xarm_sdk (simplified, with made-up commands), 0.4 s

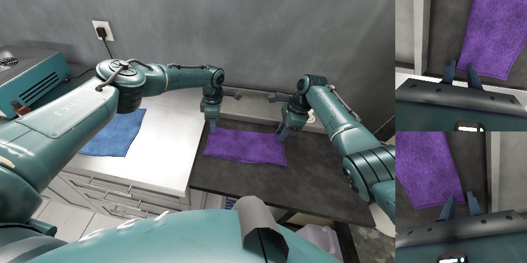R 610 -166 915, -8 10 -99, 100 7 -7, 29. L 587 83 915, -8 -11 -99, -99 -6 9, 27. Base. Head 15 48. Camera 104 20 1423, 65 17 -74, 26 -97 0
right.set_servo_cartesian([609.7, -166.2, 915.5, -175.7, -6.1, 93.4])
right.set_gripper_position(223)
left.set_servo_cartesian([586.9, 82.9, 915.0, 175.1, -5.8, -85.9])
left.set_gripper_position(209)
base.move(0.0, 0.0, 0.0)
head.move(14.9, 48.0)

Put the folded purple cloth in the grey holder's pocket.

right.set_servo_cartesian([601.6, -167.6, 914.6, -182.7, -6.1, 94.3])
right.set_gripper_position(95)
left.set_servo_cartesian([578.9, 82.7, 913.9, 182.0, -5.6, -86.5])
left.set_gripper_position(95)
base.move(0.0, -0.1, 0.0)
